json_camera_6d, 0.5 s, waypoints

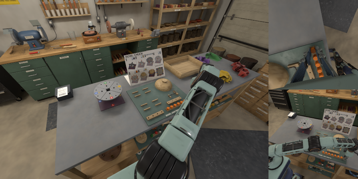R 486 63 917, 0 73 68, 43 62 -66, 21. Base. Camera 717, 0 -73 -68
{"arm": {"position": [0.486, 0.063, 0.917], "rotation": [0.902, -0.294, 0.315, 0.431, 0.616, -0.659], "gripper": 0.021}, "base": [0.000, 0.000, 0.000]}

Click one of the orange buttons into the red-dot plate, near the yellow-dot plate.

{"arm": {"position": [0.474, 0.042, 0.897], "rotation": [0.900, -0.297, 0.318, 0.435, 0.614, -0.658], "gripper": 0.010}, "base": [0.000, 0.000, 0.000]}
